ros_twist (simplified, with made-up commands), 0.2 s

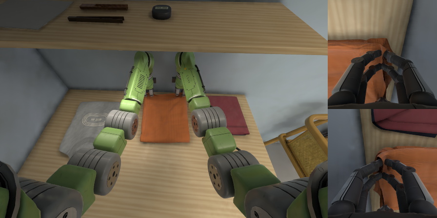R 677 -97 82, 12 0 -99, -99 0 -12, 0, tips 18 -4 148, 18 12 148, -18 3 147, -18 -6 147. L 674 90 80, 12 0 -99, 99 0 12, 0, tips 18 6 148, 18 -8 148, -18 -6 147, -18 3 147. Base. Head 0 54. Camera 108 0 711, 58 0 -82, 0 -100 0

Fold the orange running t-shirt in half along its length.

right_twist: {linear: {x: 0.035, y: 0.000, z: -0.004}, angular: {x: 0.00, y: -0.25, z: -0.01}}
right_gripper: {position: 0.000}
right_thumb: {thumb_x: 0.000, thumb_y: 0.000, thumb_z: 0.000}
right_index: {index_x: 0.000, index_y: 0.000, index_z: 0.000}
right_middle: {middle_x: 0.000, middle_y: 0.000, middle_z: 0.000}
right_ring: {ring_x: 0.000, ring_y: 0.000, ring_z: 0.000}
left_twist: {linear: {x: 0.035, y: 0.004, z: -0.002}, angular: {x: 0.00, y: -0.27, z: 0.00}}
left_gripper: {position: 0.000}
left_thumb: {thumb_x: 0.000, thumb_y: 0.000, thumb_z: 0.000}
left_index: {index_x: 0.000, index_y: 0.000, index_z: 0.000}
left_middle: {middle_x: 0.000, middle_y: 0.000, middle_z: 0.000}
left_ring: {ring_x: 0.000, ring_y: 0.000, ring_z: 0.000}
cmd_vel: {linear: {x: 0.000, y: 0.000}, angular: {z: 0.00}}
head: {pan: 0.00, tilt: 0.00}
